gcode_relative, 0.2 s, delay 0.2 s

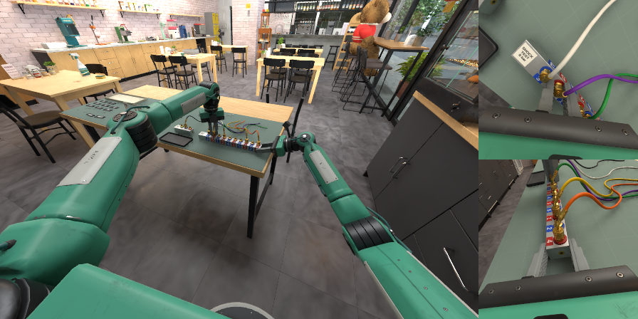R 768 89 20, 11 92 -38, 99 -12 0, 35. L 804 339 48, 0 0 -100, 55 -84 0, 15. Camera 139 23 469, 74 20 -64, 26 -97 0

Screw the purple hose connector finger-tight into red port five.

T1 G91 G1 X0.0 Y-0.1 Z0.0 A0.0 B0.0 C0.0 S24.4
T2 G91 G1 X0.1 Y-0.2 Z0.0 A0.0 B0.1 C-23.7 S8.1
